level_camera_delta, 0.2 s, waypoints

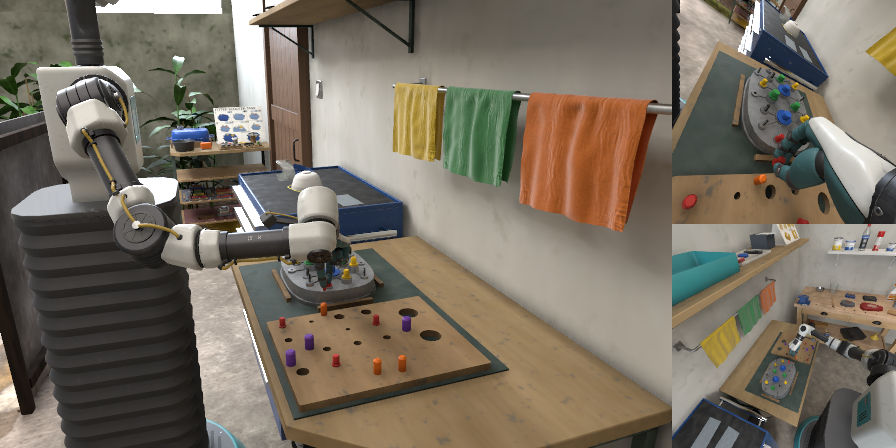R -34 441 981, 1 100 6, 15 -6 99, 4, tips 15 36 124, 23 56 126, 7 55 125, -10 41 57, -22 41 52. Base. Camera 535, -1 31 95, 100 2 0

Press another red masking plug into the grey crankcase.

R474488548501500500496t501509497i499494498m500495498r500501499l500501499 B500500500
